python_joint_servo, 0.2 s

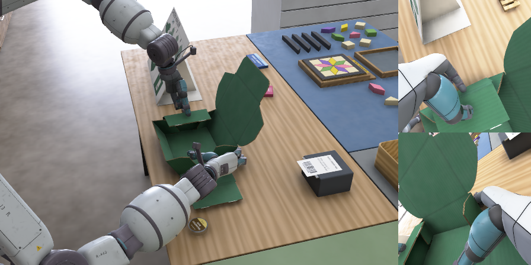R joints 38 33 -33 89 75 -29 46, 762 -81 42, 9 94 -34, 97 -16 -18, 119, tips 21 -24 146, 29 140 148, 6 141 148. L joints 115 36 -124 95 88 -54 147, 745 126 88, 9 -62 -78, -11 -78 62, 20, tips 21 -29 152, 23 -84 154, 9 -54 89. Torso joints 521. Base. Camera 302 -1141 941, 29 76 -58, 92 -38 -4
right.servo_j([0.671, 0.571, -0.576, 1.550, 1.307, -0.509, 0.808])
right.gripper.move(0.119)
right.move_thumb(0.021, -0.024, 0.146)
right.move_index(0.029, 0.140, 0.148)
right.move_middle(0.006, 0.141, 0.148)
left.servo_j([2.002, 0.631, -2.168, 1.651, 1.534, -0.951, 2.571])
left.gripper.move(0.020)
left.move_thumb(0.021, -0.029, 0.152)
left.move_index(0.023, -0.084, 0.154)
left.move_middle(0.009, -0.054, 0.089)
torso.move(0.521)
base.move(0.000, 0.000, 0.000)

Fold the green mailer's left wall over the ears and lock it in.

right.servo_j([0.674, 0.570, -0.580, 1.546, 1.306, -0.512, 0.806])
right.move_index(0.031, 0.139, 0.148)
left.servo_j([1.984, 0.561, -2.148, 1.633, 1.448, -1.107, 2.675])
left.gripper.move(0.006)
left.move_thumb(0.022, -0.033, 0.152)
left.move_index(0.023, -0.081, 0.154)
left.move_middle(0.009, -0.054, 0.088)
